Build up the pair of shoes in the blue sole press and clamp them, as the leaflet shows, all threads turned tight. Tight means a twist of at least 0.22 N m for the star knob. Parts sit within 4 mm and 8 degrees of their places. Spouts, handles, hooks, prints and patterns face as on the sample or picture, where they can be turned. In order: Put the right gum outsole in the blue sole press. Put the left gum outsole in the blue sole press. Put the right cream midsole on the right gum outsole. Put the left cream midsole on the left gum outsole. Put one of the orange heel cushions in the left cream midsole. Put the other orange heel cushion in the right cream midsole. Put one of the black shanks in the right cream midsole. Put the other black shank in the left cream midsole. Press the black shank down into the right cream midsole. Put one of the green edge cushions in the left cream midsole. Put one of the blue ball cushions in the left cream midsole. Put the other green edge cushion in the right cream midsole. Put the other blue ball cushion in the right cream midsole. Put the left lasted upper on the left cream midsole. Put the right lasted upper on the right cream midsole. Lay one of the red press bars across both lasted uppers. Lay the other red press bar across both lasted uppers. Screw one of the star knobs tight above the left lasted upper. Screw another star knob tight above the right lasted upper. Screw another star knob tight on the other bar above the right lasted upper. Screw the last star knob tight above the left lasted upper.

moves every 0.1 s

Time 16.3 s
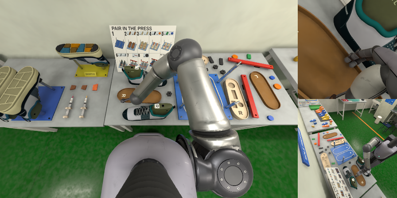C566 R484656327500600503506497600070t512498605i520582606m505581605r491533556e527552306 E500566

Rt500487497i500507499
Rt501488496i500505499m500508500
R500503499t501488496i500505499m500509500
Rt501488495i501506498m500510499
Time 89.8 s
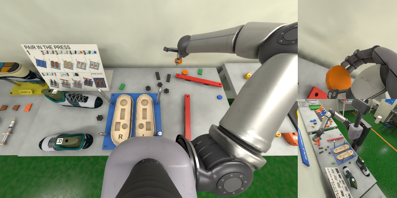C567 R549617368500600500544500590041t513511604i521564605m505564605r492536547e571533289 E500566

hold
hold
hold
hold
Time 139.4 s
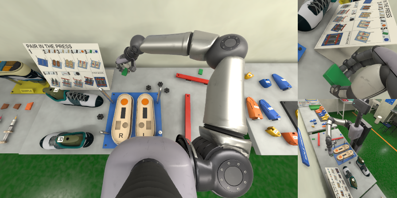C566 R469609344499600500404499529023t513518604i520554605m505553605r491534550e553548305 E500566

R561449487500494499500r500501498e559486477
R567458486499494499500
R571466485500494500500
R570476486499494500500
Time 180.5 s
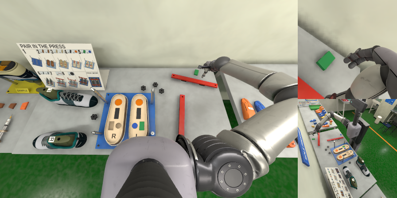C566 R596637364500600499534501594063t513501604i520577605m505577605r492534555e599559275 E500566

R500516550501504500500
R500514531
R500508514
hold
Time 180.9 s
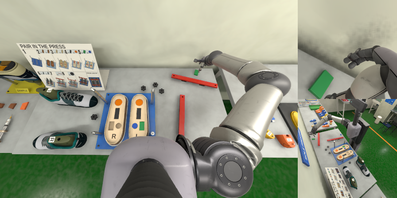C566 R597643377499600499537501593063t513501604i520577605m505577605r492534555e589565288 E500566

hold
hold
hold
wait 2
R499499498
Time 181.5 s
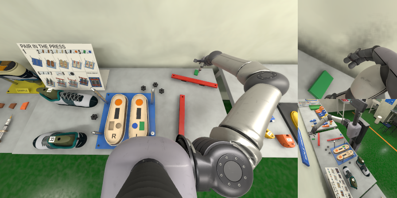C566 R597643377500600500537500593063t513501604i520577605m505577605r492534555e589565288 E500566

hold
R499499498
hold
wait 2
R498512499
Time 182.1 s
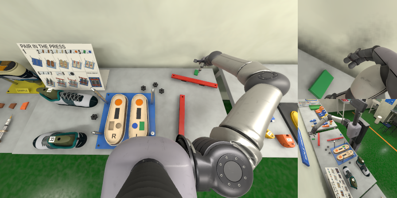C566 R597643377500600500537500593063t513501604i520577605m505577605r492534555e589565288 E500566

R497525499500501500500
R497532498
R498528499
R499521499
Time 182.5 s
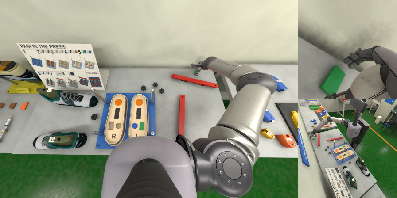C566 R596653377499600500538500592063t513501604i520577605m505577605r492534555e587569290 E500566

R499515499
R499508499
hold
R499500499
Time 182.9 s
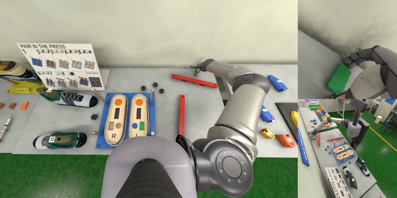C566 R596656377499600500538500592063t513501604i520577605m505577605r492534555e586571291 E500566

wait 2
Rt500505500i500495500m500495500
hold
Rt500505500i500495500m500495500
Rt500505500i500495500m500495500
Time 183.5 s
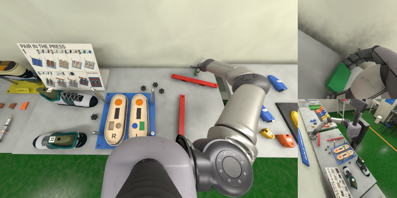C566 R596656377499600500538500592054t513506604i520573605m505572605r492534555e586571291 E500566

Rt500505500i500495500m500495500
Rt500504500i500495500m500495500
Rt500499500i500495500m500498500
Rt500503500i500499500
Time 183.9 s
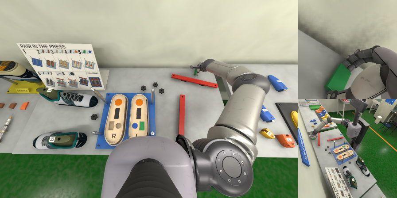C566 R596656377499600500538500592048t513507605i520567605m505568605r492534555e586571291 E500566

Rt500509500i499498500m500498500r500500498
Rt501514499i499497500m500495499
R499495499i499496500r500500497
R499488499i500493500m500493499
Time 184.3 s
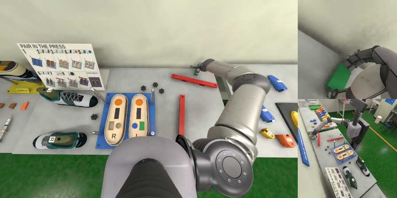C566 R596655377499600500538500592045t513511605i520568606m505568605r492534553e586571291 E500566

R502480495501499499500t500511499i500493499r500500498
R508473487501498499500r500500498e519482482
R517469473500497500500r500500498e530479468
R525468458500496500500e540482452
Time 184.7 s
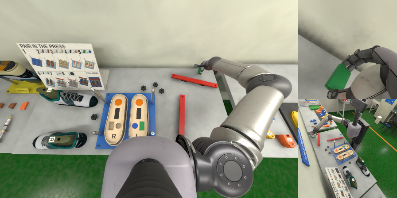C566 R600646371500600500536500593044t513511605i520567605m505567605r492534550e591565286 E500566

R529470445500495500500r500500498
R529474437500494500500
R524479432500493500500
R517482429499492500500r500501498
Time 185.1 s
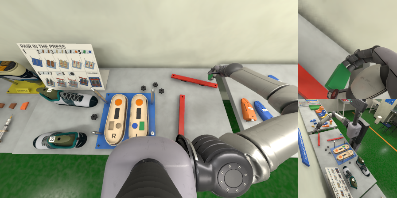C566 R609638351500600501529499596044t513510605i520567605m505567605r492534549e605563263 E500566

R506486430499492500500
R494488436499491501500
R489492452500493500500
R491495472r500501499
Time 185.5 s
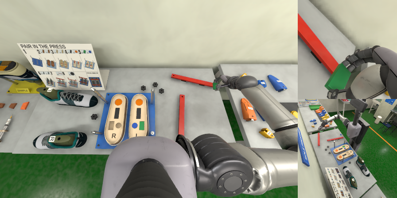C566 R608634331500600501520499598044t513510605i520567605m505567605r492535547e609577236 E500566

hold
hold
hold
hold
hold
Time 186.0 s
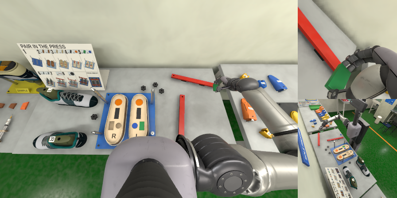C566 R608634329500600501520499598044t513510605i520567605m505567605r492536546e608579232 E500566

hold
R499500501
hold
hold
R499500500
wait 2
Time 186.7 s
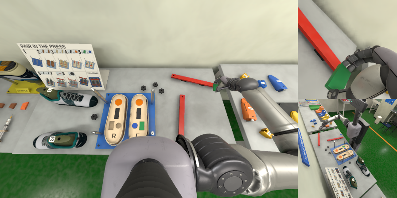C566 R608634329500600501520499598044t513510605i520567605m505567605r492536546e609579232 E500566

B499502500
B497507500
B493515500
R497498499 B489523500
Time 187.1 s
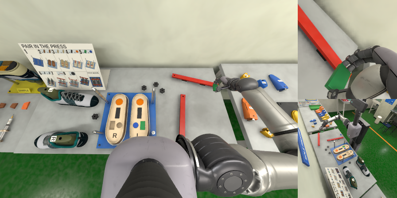C566 R607635329500600501520499598044t513510605i520567605m505567605r492536546e607579232 E500566

B485531500
B482539500
B480545500
B477551500
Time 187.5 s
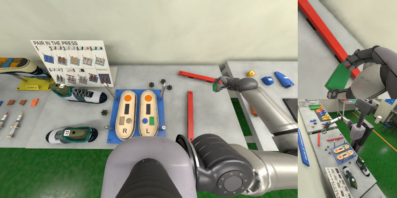C566 R607635329500600501520499598044t513510605i520567605m505567605r492536546e608579232 E500566

B474556499
B472560499
Rt501512499 B471563500
B470565500
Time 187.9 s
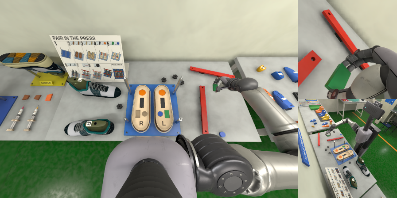C566 R608634329500600501520499598044t513511605i520567605m505567605r492536546e608579232 E500566

B469567500
B469567499
B469567500
B470565500
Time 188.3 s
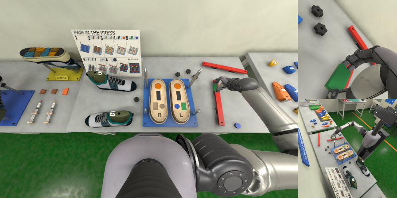C566 R608634329500600501520499598044t513510605i520567605m505567605r492536546e609579232 E500566

B471562500
B473558499
B476553499
B478548500
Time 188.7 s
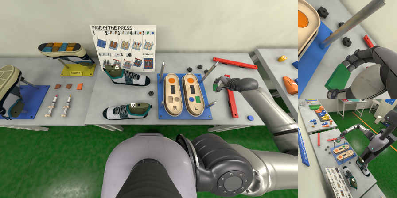C566 R608634329500600501520499598044t513510605i520567605m505567605r492536546e609579232 E500566

B481542500
B484536500
B487528500
B490520500
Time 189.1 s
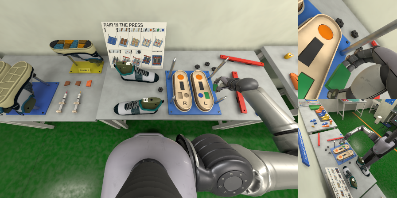C566 R608634329500600501520499598044t513510605i520567605m505567605r492536546e609579232 E500566

B494512500
hold
hold
hold
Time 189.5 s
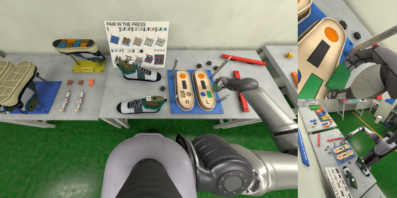C566 R608634329500600501520499598044t513510605i520567605m505567605r492536546e609579232 E500566

hold
hold
hold
hold
